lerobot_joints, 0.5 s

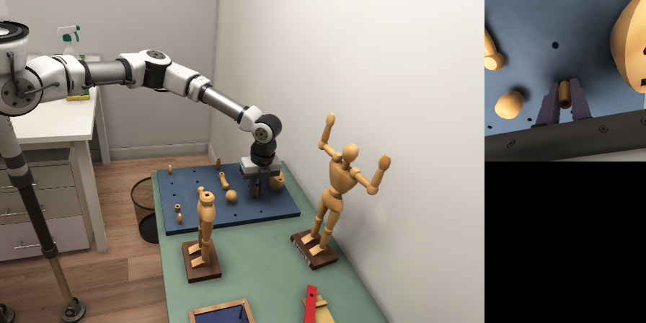R joints -48 84 101 83 95 78 45, 814 62 804, 1 0 -100, 99 16 1, 15. Torso joints 666. Base. Camera 600 -674 1457, 17 80 -58, 99 -13 11
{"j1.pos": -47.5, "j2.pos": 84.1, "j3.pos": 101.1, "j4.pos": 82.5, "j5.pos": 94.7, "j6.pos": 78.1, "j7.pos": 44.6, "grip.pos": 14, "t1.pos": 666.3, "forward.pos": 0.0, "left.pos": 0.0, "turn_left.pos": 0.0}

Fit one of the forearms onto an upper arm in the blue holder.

{"j1.pos": -56.5, "j2.pos": 89.3, "j3.pos": 96.8, "j4.pos": 92.6, "j5.pos": 91.1, "j6.pos": 83.0, "j7.pos": 44.3, "grip.pos": 0, "t1.pos": 664.4, "forward.pos": 0.0, "left.pos": 0.0, "turn_left.pos": 0.0}
